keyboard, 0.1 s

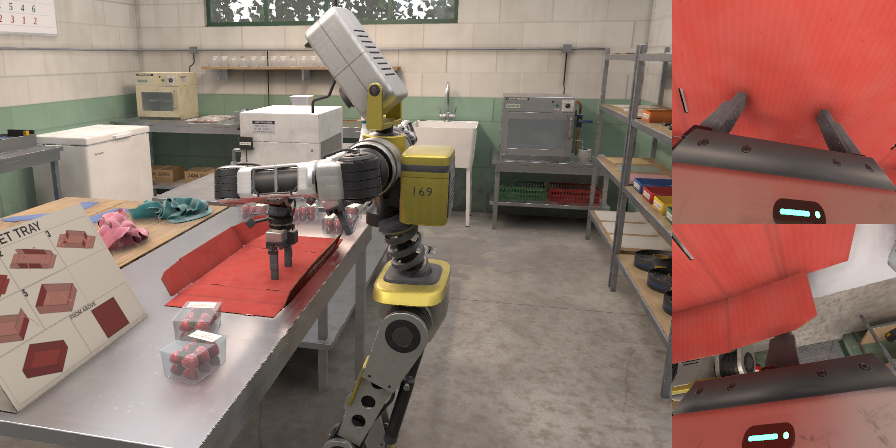R 39 527 1870, 40 91 -11, 27 0 96, 0. L -152 572 1638, 0 100 0, 26 0 97, 100. Base. Camera 586, 0 26 97, 100 0 0

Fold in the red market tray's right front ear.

R> a19 s6 i1 j4
